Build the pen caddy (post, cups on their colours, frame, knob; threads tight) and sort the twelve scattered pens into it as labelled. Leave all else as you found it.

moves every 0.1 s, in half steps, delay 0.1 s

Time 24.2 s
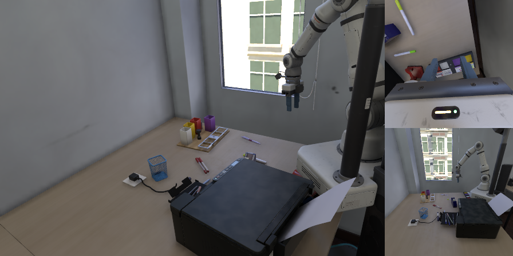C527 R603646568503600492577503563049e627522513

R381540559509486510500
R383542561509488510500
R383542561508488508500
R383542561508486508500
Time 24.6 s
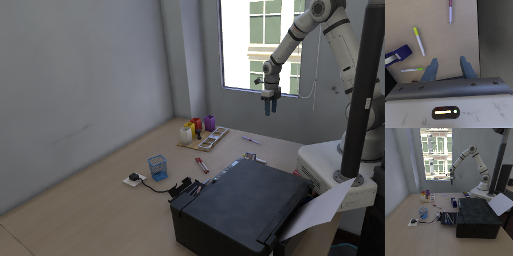C527 R579655580498600497571504570049e614530525

R381542559508486508500
R381542561508488508500
R381542561508488508500
R383542561508488508500
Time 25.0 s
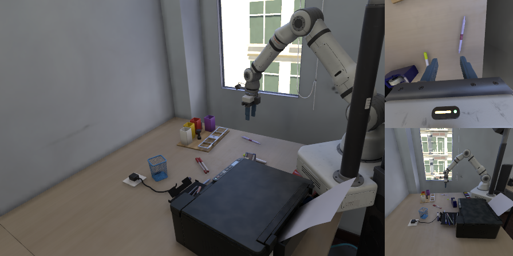C527 R556663592494600501564503577049e600543535

R383542559508488508500
R383542559506490508500
R383544561506490508500
R387552559506490506500
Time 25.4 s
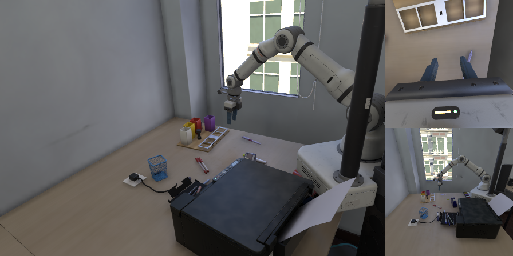C527 R532672604490599505558502582049e587560542

R397560554506492506500
R422570540506494506500
R452574529504496504500
R477564515
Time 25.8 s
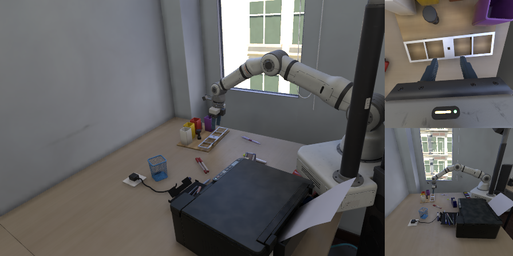C527 R512684614487599508553500585049e576584548

R492546506502498502500
R500522502
R500506502
hold
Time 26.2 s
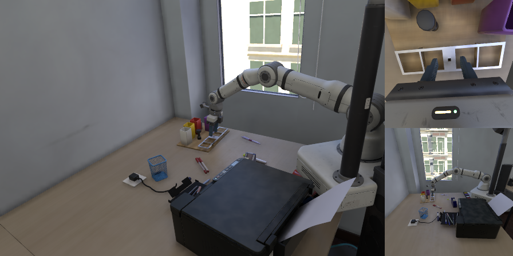C527 R509694615486599509552500586049e574594549

R500500500
hold
R502502500
R500506500
